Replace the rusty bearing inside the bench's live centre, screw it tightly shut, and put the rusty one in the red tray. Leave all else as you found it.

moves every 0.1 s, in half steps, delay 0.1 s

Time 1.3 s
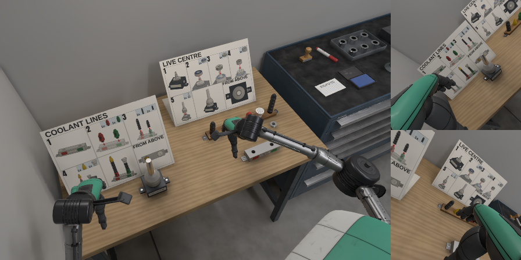C551 R527715412500600500477500597096t515488623i521606624m504606625r487607622l472604602e611691361 L433693342500600500523500403096t515512623i521394624m504394625r487393622l472396602e438701256

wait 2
Li501500500r500511501l500502501
Li502500500m501500500r500542494l502524507
Li502500500m502500500r502563467l506554496
Lr503550448l507560468
Ll505537455
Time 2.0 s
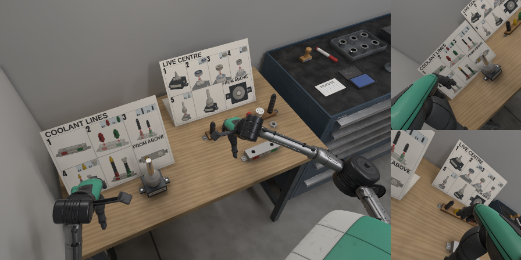C551 R527715412500600500477500597096t515488623i521606624m504606625r487607622l472604602e611691361 L433693342500600500523500403096t515512623i523394624m506394625r489458590l477451596e438701256

Ll501510466
Ll500500486
Lr500499495l500499494
hold
Ri501500500r500489501l500498501 Lr500500498
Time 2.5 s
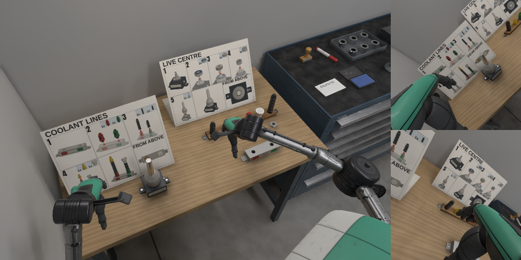C551 R527715412500600500477500597096t515488623i521606624m504606625r487607622l472604602e611691361 L433693342500600500523500403096t515512623i523394624m506394625r490460567l478461560e438701256

Ri502500500m501500500r500458494l502476507 Lr500500499
Ri502500500m502500500r502437467l506446496
Rm502500500r503451448l507440468
Rl505463455
Rl501490466
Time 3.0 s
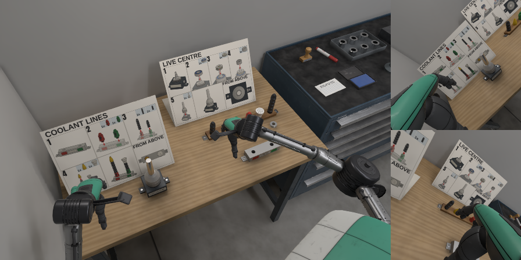C551 R527715412500600500477500597096t515488623i523606624m506606625r490540574l479538576e611691361 L433693342500600500523500403096t515512623i523394624m506394625r490460566l479461560e438701256

Rl500500486
Rr500500495l500501494
B502499501
B507498505
B515495511
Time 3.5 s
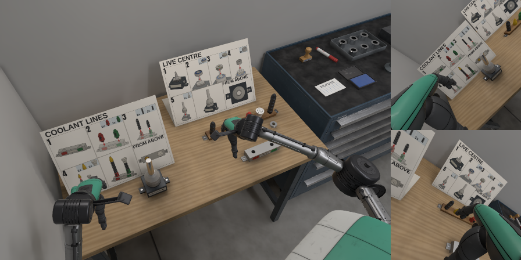C551 R527715412500600501477499597096t515488623i523606624m506606625r490540567l479539560e611691362 L432693342500600500523500403096t515512623i523394624m506394625r490460566l479461560e438701256

B523493516
B530490520
B534489523
B538488526
B540488528
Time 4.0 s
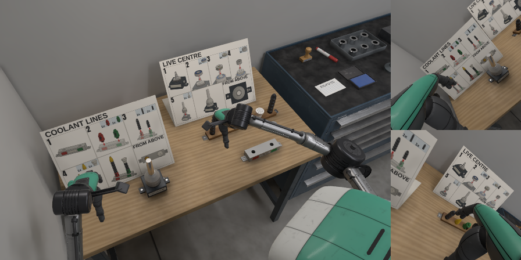C551 R517715425500600500470500595096t515488623i523606624m506606625r490540566l479539560e605691381 L428693349500600500530500405096t515512623i523394624m506394625r490460566l479461560e441702263

B541488528
B539488527
R500500500 L500500500 B536489525
B531490522
B525492517
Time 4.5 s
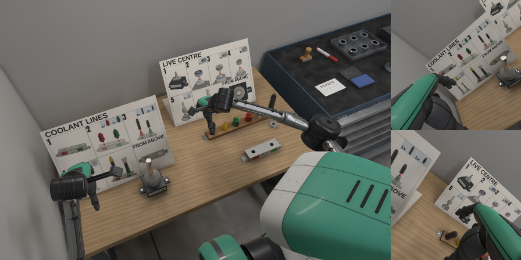C551 R504715440500600500461500592096t515488623i523606624m506606625r490540566l479539560e595691404 L422693356500600500539500408096t515512623i523394624m506394625r490460566l479461560e442701272

B518494512
B510497507
hold
hold
hold
